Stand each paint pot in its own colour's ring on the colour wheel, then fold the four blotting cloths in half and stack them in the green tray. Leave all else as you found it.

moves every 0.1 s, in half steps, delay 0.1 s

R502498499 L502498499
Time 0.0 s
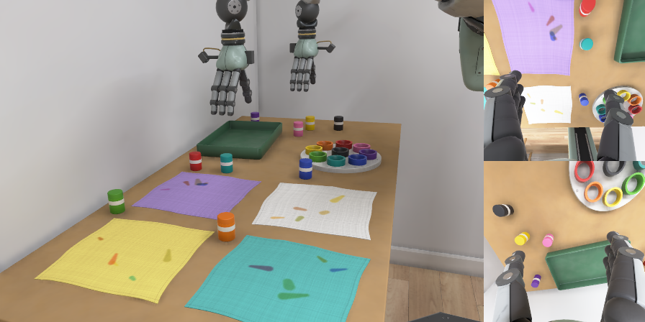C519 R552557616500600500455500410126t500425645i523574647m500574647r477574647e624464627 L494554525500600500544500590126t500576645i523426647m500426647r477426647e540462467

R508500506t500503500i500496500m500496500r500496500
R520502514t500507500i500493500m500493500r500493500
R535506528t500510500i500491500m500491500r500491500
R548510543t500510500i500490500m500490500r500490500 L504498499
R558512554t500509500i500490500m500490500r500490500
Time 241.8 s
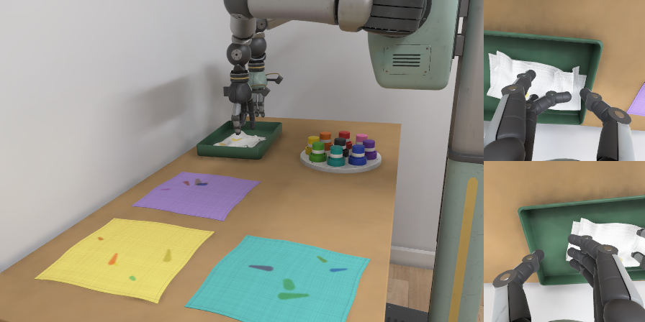C519 R511585635500600500470500405037t500458645i523515647m500513647r477515647e578487650 L497588591500600500471500404012t500535645i523448654m500505632r477450653e502491521

R499500484 L506500498i500509501m500506496r500509501
R499500484 L506500498i500509501m500506495r500509500
R499500484 L505500496i500509500m500506495r500509500
R499500484 L505502496i500509500m500505495r500509500
R499500484 L505502496i500509500m500505495r500509500
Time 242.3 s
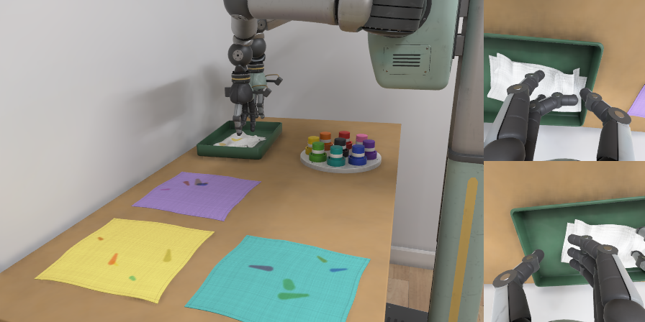C519 R510585632500600500470500405037t500458645i523515647m500513647r477515647e576487649 L498588591500600500471500404004t500535645i523462655m500513625r477463654e502491521

R499500485 L508500497i500509500m500505495r500509499
R499500485 L506500498i500509499m500505495r500509499
R499500485 L505502496i500509499m500504495r500509499
R499500484 L505502496i500509499r500508499
R499500484 L505502496i500509499m500501497r500508498
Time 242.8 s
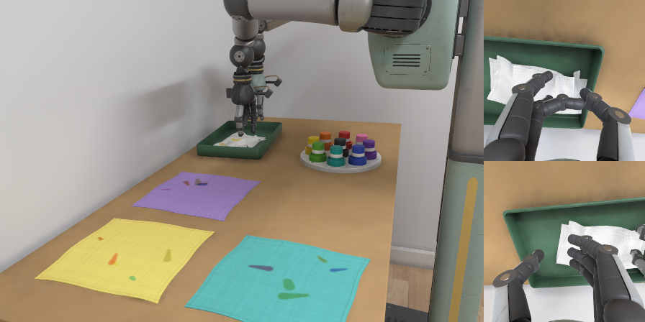C519 R509586628500600500470500405037t500458645i523515647m500513647r477515647e575488648 L499589591500600500471500404000t500535645i523475654m500520618r477476653e502492521

R499500484 L503502497i500509498m500501497r500508498
R499502485 L503502497i500508498r500508498
R499502485 L503502497i500508498m500500498r500508498
R499504485 L505502496i500508498m500500498r500508498
R500506487 L505502496i500508498m500500498r500508497
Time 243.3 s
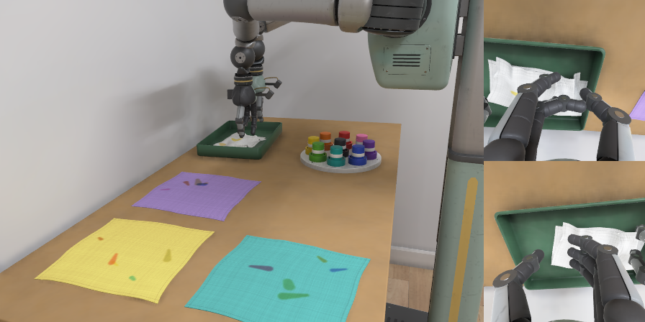C519 R509587625500600500470500405037t500458645i523515647m500513647r477515647e573489647 L499590591500600500471500404000t500534645i523487651m500520614r477488650e502493521

R501508489 L504502499i500508497m500500497r500508497
R501508489 L504504499i500508497r500508497
R499510492 L503504497i500508497m500500497r500508497
R500510494 Li500508497m500500497r500508497
R501512496 L501502497i500507497r500507496
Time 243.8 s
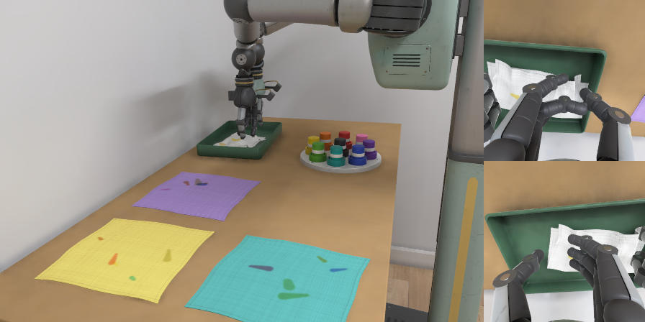C519 R508590623500600500470500405037t500458645i523515647m500513647r477515647e572490646 L500591591500600500471500404000t500534645i523499647m500521610r477500645e502493522

R501512496 L501504497i500505497m500500497r500507496
R501510497 L503504497i500503498m500500497r500506496
R503510497 L501502497i500503498m500500498r500505497
R503510497 L501502497i500503498r500504497
R501508497
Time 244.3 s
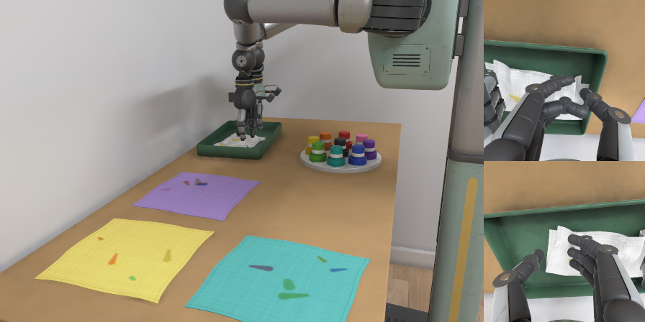C519 R509593623500600500470500405037t500458645i523515647m500513647r477515647e572492646 L500593591500600500471500404000t500534645i523505644m500521607r477509640e502494522

R501506497 L501500497i500502498r500502498
R501504497 L501500497r500502498
R501504497 Li500501498r500502498
L501500496i500501498r500502498
R501500497 Li500502498r500501498
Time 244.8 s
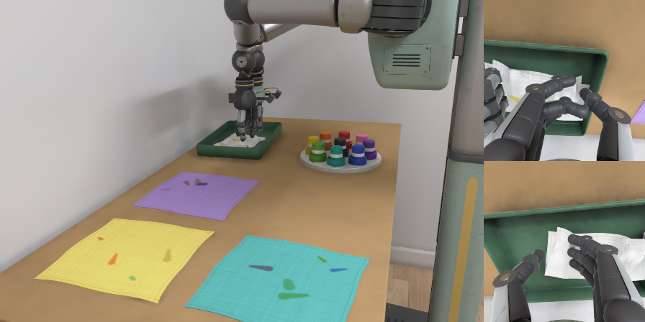C519 R509595623500600500470500405037t500458645i523515647m500513647r477515647e571493646 L500593591500600500471500404000t500534645i523508641m500521607r477511637e502494522

L501500497i500502498r500501498
Li500502498r500501498
Li500502498r500501498
Li500502498r500501498
Li500502498r500501498
R499500498 L501500497i500501498r500501498
R499502496 L503502497i500501498r500501498
R497502497 L503506497i500501498r500501498
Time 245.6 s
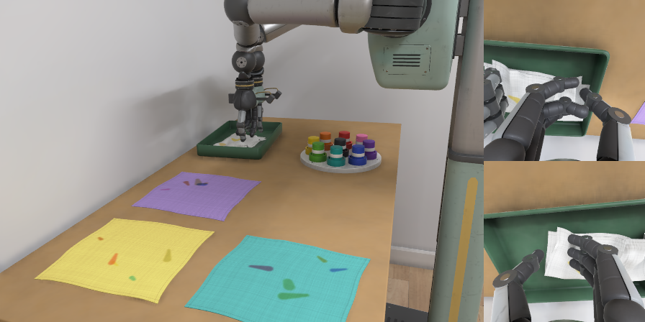C519 R508596623500600500470500405037t500458645i523515647m500513647r477515647e571494646 L500594591500600500471500404000t500534645i523512636m500521607r477514632e503495522

R495504497 L504510499i500501498r500501498
R495506497 L504512499i500501498r500501498
R495506497 L504512499i500501498r500501498
R495506497 L502512499i500501498r500501498e505504509
R494506496 L501512497i500501498r500501498
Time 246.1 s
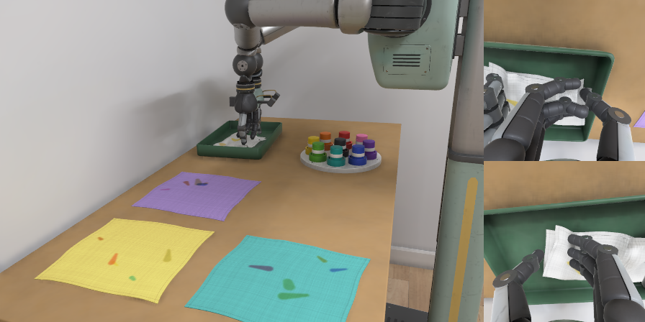C519 R507597623500600500470500405037t500458645i523515647m500513647r477515647e570495645 L501597591500600500471500404000t500534645i523514633m500521607r477516629e503497523

R497508497 L501512497i500501498r500501498
R497508497 L503514497i500501498r500501498
R499508498e492500494 L501514497t500499500i500501498r500501498
R499508498 L501512497t500497499i500501498r500501498
R501508497 L501512497t500498499i500501498r500501498
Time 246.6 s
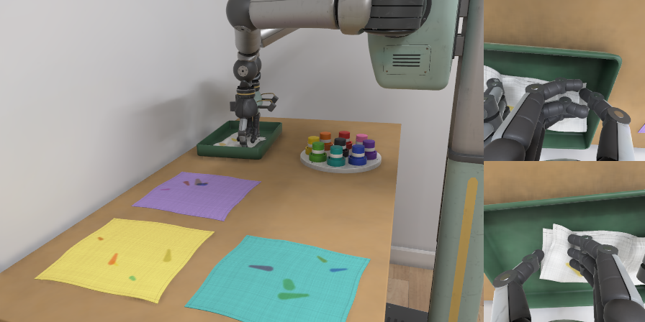C519 R506600623500600500470500405037t500458645i523515647m500513647r477515647e568496643 L501601592500600500471500404000t500533644i523516630m500521607r477517626e504498524

R503510497 L501512497t500500499i500501498r500501498
R501506497 L501508497i500501497r500501498
L501504497t500501499r500501498
R501500497 Lt500501499i500501497r500501498
Lt500500499i500501497r500501498
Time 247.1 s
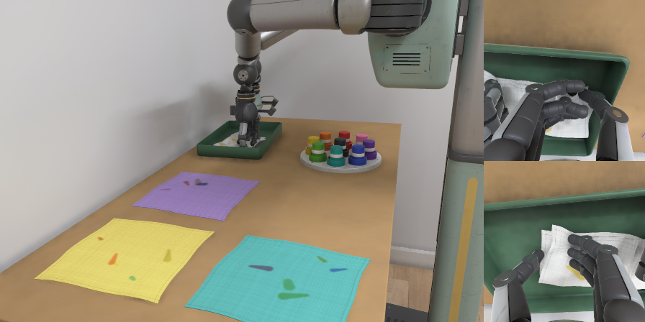C519 R506602623500600500470500405037t500458645i523515647m500513647r477515647e568497643 L501603592500600500471500404000t500532643i523517626m500521607r477519623e504500524

Lr500500498
Lt500499499i500501497r500500498
Lt500499499i500501497r500500498
Lt500498499r500501497
R501500497 L501500497i500501497
L501502497t500498499r500501497
R501502496 L501502497i500501497
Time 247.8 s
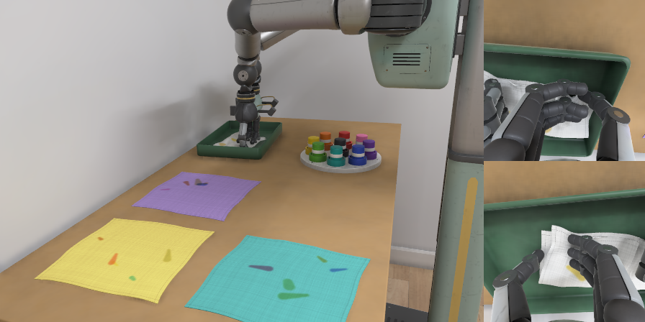C519 R506603623500600500470500405037t500458645i523515647m500513647r477515647e568497643 L501604592500600500471500404000t500530641i523519619m500521607r477520618e504500524

R501502496 L501502496t500498499i500501497r500500498
R501502497 L501502496r500500498
L501502497t500498499i500501497r500500498
L501502497r500500497
Lt500498499i500500498
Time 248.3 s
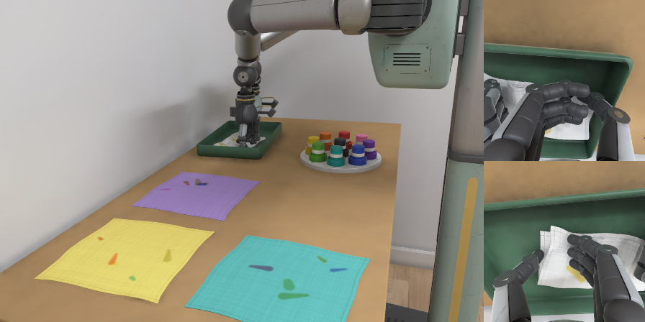C519 R505603623500600500470500405037t500458645i523514647m500513647r477514647e568497643 L501605592500600500471500404000t500528640i523520615m500521607r477520614e504501525

Lt500498499i500500498r500500497
Li500500498r500500497
Lt500498499i500500497
Lr500500497
R503500501 L501500497t500498499i500500497r500500497
R503500503 Li500500497r500500497
R502500506 L501502497t500499499
R503500509 L501502497i500500497
